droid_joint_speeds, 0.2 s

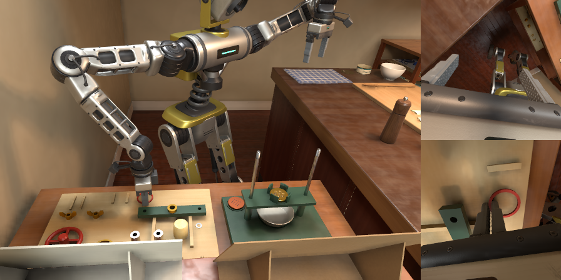R joints 61 105 -115 124 -120 43 -27, 168 -432 20, 0 0 -100, -84 54 0, 5. L joints 137 63 -103 119 -57 105 -122, 318 256 411, 0 0 -100, 0 -100 0, 110. Torso joints 430. Base. Camera 775 -802 703, -57 63 -54, 72 69 5

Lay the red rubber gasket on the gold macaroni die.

[0.00, 0.07, 0.07, 0.07, 0.05, 0.07, -0.05, 1.00, 0.00, 0.00, 0.00, 0.00, 0.00, 0.00, 0.00, 0.00, 0.000, 0.000, 0.000, 0.00]
